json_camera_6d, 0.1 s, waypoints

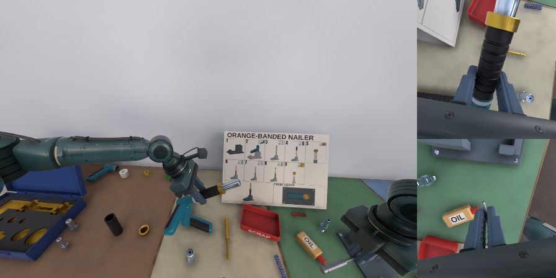R 371 290 346, 4 87 50, 25 48 -84, 5. L -18 183 451, 53 76 38, -9 50 -86, 29. Base. Camera 530, 0 -87 -50
{"right": {"position": [0.371, 0.290, 0.346], "rotation": [0.968, -0.153, 0.197, 0.247, 0.475, -0.844], "gripper": 0.005}, "left": {"position": [-0.018, 0.183, 0.451], "rotation": [0.845, -0.419, -0.333, -0.093, 0.498, -0.862], "gripper": 0.029}, "base": [0.000, 0.000, 0.000]}

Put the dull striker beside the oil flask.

{"right": {"position": [0.380, 0.344, 0.369], "rotation": [0.968, -0.139, 0.211, 0.252, 0.483, -0.839], "gripper": 0.000}, "left": {"position": [-0.019, 0.183, 0.450], "rotation": [0.851, -0.411, -0.327, -0.089, 0.501, -0.861], "gripper": 0.000}, "base": [0.000, 0.000, 0.000]}
